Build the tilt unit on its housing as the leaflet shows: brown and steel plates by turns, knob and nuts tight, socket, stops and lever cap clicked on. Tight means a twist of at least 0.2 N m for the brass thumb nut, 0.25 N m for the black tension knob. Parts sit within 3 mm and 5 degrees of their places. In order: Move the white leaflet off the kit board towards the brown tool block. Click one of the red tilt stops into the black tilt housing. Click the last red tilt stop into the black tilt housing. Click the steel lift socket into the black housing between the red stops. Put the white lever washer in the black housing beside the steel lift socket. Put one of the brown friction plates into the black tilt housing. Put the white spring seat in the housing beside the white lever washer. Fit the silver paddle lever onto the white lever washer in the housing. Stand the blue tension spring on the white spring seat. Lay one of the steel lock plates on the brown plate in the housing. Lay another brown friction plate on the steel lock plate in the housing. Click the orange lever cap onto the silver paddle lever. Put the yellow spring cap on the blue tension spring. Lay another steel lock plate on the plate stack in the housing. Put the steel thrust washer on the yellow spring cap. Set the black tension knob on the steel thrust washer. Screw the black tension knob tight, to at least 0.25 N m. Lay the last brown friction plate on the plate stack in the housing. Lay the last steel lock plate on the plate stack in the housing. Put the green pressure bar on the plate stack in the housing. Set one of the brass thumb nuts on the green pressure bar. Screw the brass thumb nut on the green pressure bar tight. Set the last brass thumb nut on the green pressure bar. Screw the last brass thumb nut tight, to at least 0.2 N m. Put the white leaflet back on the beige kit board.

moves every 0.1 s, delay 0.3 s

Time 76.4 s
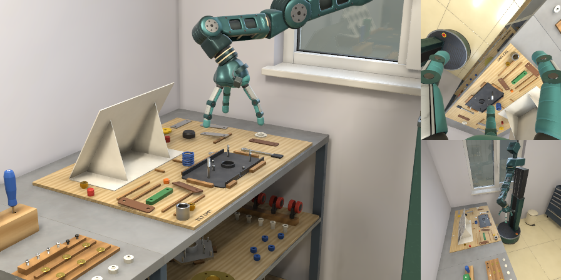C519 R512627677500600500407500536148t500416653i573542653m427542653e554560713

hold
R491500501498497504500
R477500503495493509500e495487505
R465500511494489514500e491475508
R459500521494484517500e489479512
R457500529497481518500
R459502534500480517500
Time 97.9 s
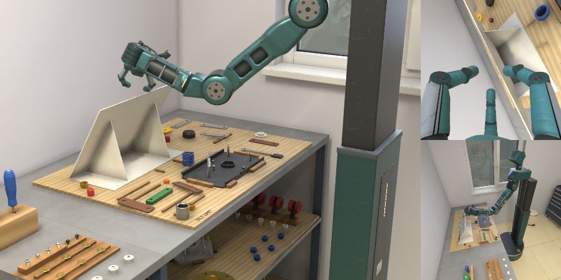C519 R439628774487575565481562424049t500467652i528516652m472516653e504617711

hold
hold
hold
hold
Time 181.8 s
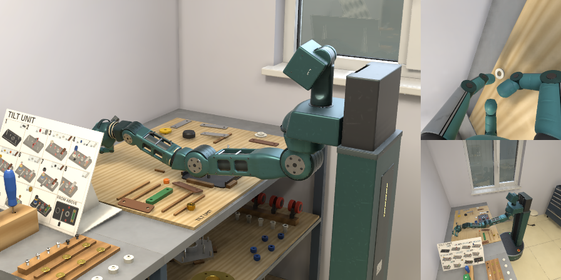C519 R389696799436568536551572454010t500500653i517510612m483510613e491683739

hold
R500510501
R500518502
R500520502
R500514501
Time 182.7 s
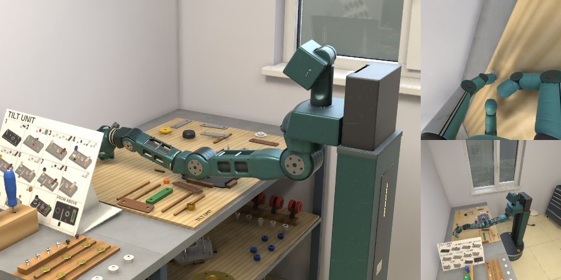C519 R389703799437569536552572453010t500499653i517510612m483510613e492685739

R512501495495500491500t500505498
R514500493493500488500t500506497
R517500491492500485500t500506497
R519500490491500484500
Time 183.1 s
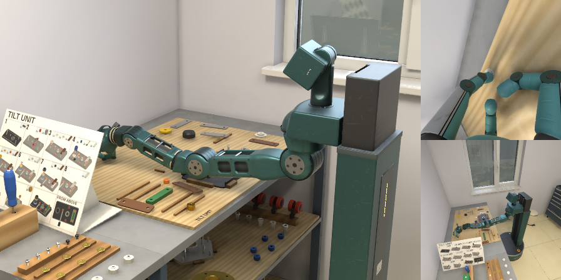C519 R392703797443576532558564450012t500497654i517510612m483510613e492684739

R518501490493500488500t500505497
R516502492496501493500
R508502496498500496500
R501502499499500498500
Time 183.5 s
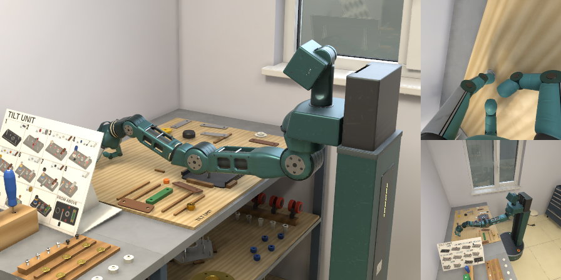C519 R399702794458587524568548444010t500500652i517510612m483510613e491679739

R499502501t500502500
Rt500501500
hold
Rt500499500
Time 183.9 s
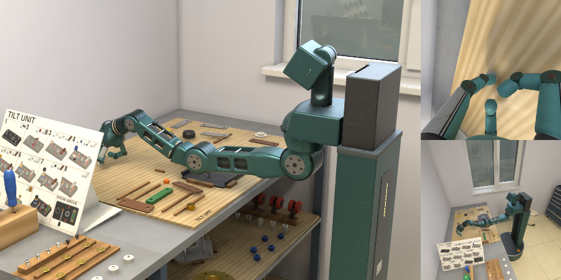C519 R402702792462590522569544443011t500502651i517510612m483510613e491680739

R499502500
R499499500t500499501
R499493500e500492500
R499486500t500499501e500486500
R499479500e501480501
R500475500e500477500
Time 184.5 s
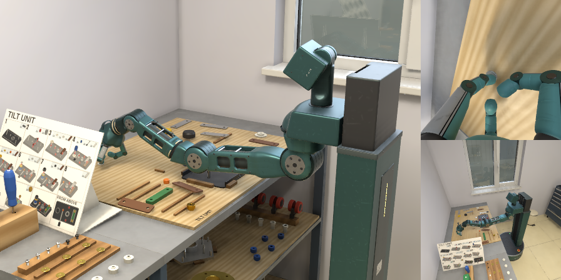C519 R402702792462590522570543443010t500501652i517510612m483510613e491678739

R500473501e500475500
R500478501e501478501
R500479500e500479500
R500480500e500480500
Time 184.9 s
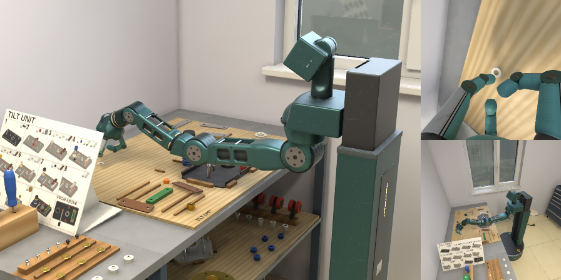C519 R402693792462590522569543443010t500501652i517510612m483510613e491669739

R500479500e500480500
R500480500e500481500
R500482500e500483500
R500485500e501485499
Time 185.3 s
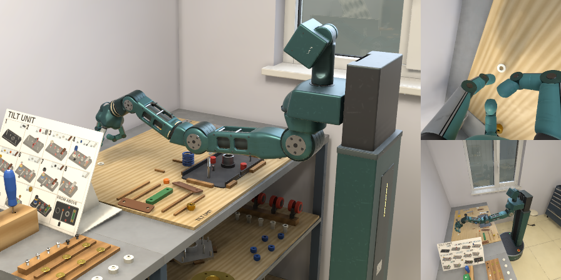C519 R402683792462590522569543443010t500501652i517510612m483510613e491660739

R500482500e500482500
R500482500e500482500
R500483500e501483499
R500482500e501482499
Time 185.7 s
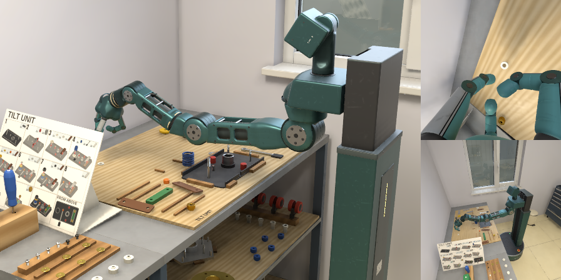C519 R402675792462590522569544443010t500501652i517510612m483510613e491653739

R500479500e500480500
R500482500e500482500
R500484500e501484499
R500483500e500483500
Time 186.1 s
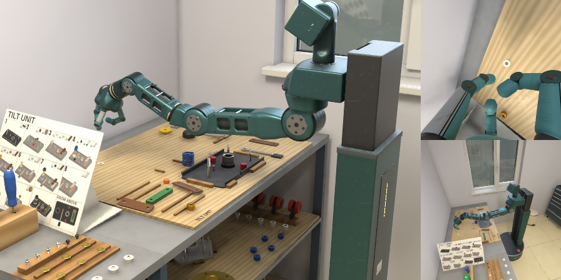C519 R402667792462590522569544443010t500501652i517510612m483510613e491645739

R500482500e500483500
R500486500e500485500
R500491500e501489500
R500496500e501494499
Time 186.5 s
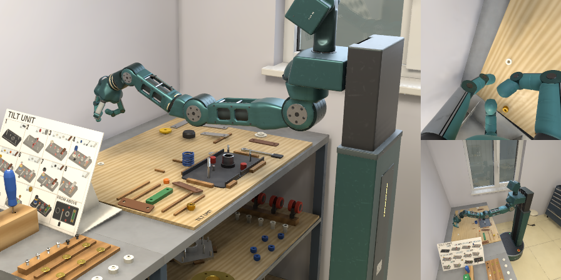C519 R402660792462590522569543443010t500501652i517510612m483510613e491638739

hold
hold
hold
hold
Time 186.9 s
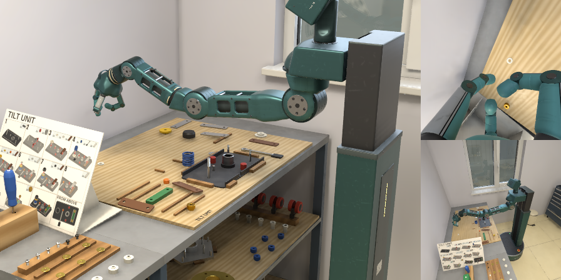C519 R402658792462590522569543443010t500501652i517510612m483510613e491635739

R500515500
R501532500500501501500
R501546499500504504500
R501550499500507507500
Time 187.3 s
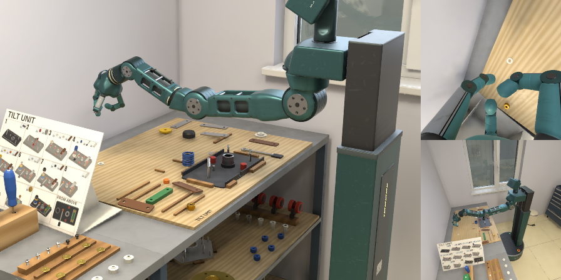C519 R402662792462590522569543443010t500501652i517510612m483510613e491636739

R502553499499510511500
R503550499499512513500
R503545498499510511500
R501536498500506507500
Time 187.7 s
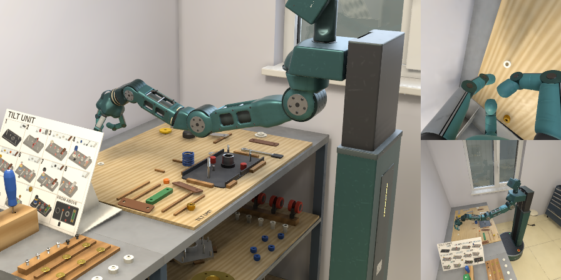C519 R402680792456586525559549436010t500501652i517510612m483510613e495653736

R500520499
R500507500500501501500
R500500500
hold
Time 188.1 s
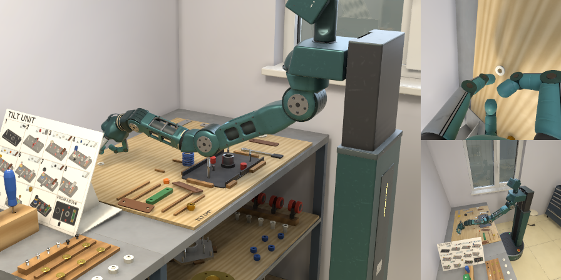C519 R403695792449581529547555431010t500501652i517510612m483510613e499664733

R500501500
R500509500
R500517501500500499500
R500518500
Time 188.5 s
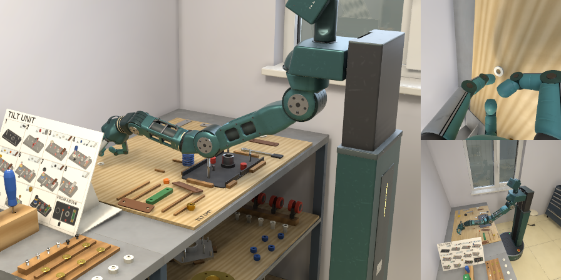C519 R403696792449581529546555430010t500501652i517510612m483510613e499664732

R500513500
R503507498
R506503497499500499500
R507502496498500498500
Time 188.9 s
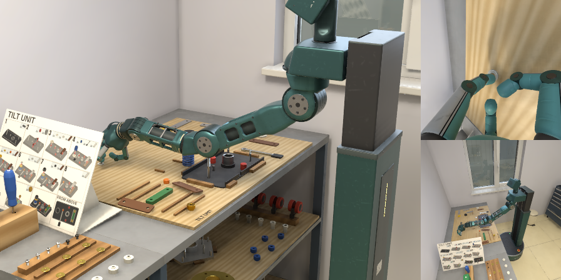C519 R403702792449581529547554430010t500501652i517510612m483510613e499663733

R508501495498500497500
R509501494499500497500
R511501492498500497500t500502499
R515501489497499496500
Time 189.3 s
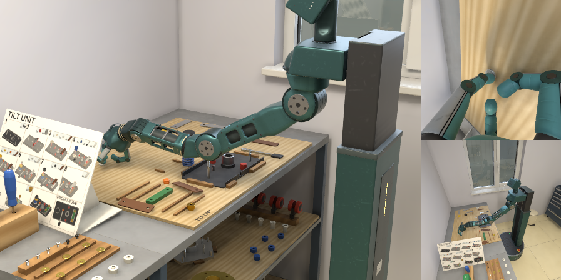C519 R406702790452583528548552429011t500498653i517510612m483510613e501667732

R518501487497499494500t500503498
R520501486497500493500
R522501484496500494500t500504498
R523501483497499495500t500504498
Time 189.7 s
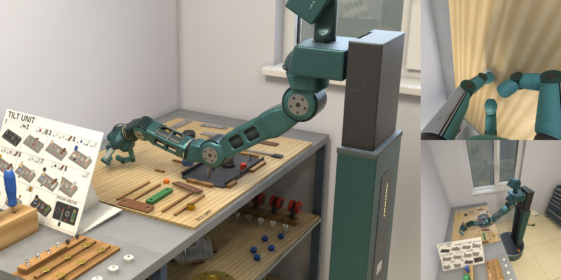C519 R411702786455586525551547428011t500498654i517510612m483510613e504673730

R523501484498499496500
R523501484
R523501484
R523501484
